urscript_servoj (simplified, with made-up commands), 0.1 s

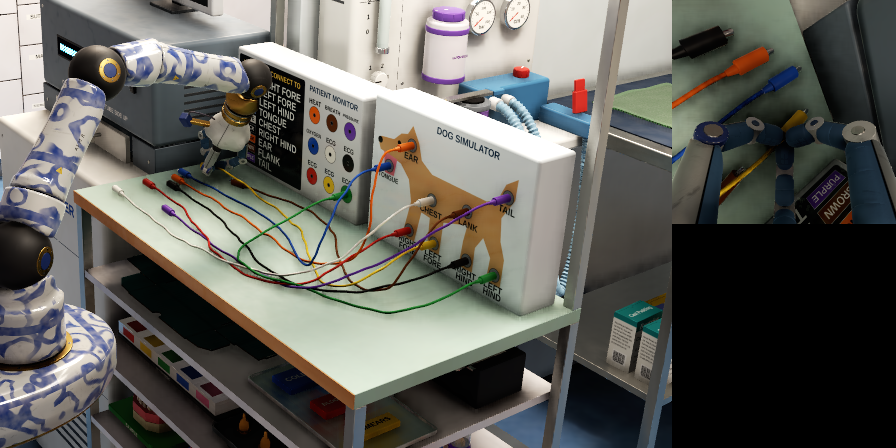R joints -34 38 -35 74 52 80 -44, 573 244 22, -5 49 -87, 82 52 25, 5, tips 0 -10 132, 9 5 129, -9 6 132. Torso joints 369. Base. Camera -543 -1580 842, 57 72 -40, 80 -60 5
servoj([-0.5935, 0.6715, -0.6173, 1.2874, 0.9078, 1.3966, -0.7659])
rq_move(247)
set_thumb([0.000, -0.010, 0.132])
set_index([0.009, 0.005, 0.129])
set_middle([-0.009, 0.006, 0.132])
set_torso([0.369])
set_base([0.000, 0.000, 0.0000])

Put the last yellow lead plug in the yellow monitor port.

servoj([-0.5906, 0.6652, -0.6182, 1.2665, 0.9015, 1.4163, -0.7483])
rq_move(255)
set_thumb([0.000, -0.003, 0.128])
set_index([0.004, 0.002, 0.127])
set_middle([0.000, 0.000, 0.126])
set_base([0.000, 0.000, 0.0001])
